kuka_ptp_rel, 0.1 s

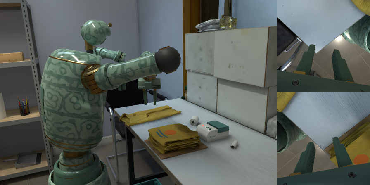R joints 127 48 -101 136 134 -99 56, 381 -169 913, 0 1 -100, 86 -50 0, 35. L joints 138 66 -114 142 134 -101 48, 361 250 909, -1 0 -100, -82 -57 1, 34. Torso joints 194. Base. Camera -52 -1160 1228, 34 91 -24, 93 -37 -6

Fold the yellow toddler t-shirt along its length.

R: PTP_REL {A1 0.02, A2 -0.12, A3 -0.01, A4 -0.04, A5 0.02, A6 0.01, A7 0.06}
L: PTP_REL {A1 -0.02, A2 0.12, A3 -0.02, A4 -0.01, A5 -0.03, A6 -0.02, A7 -0.10}
SET_base({forward 0.0, left 0.0, turn_left 0.24})
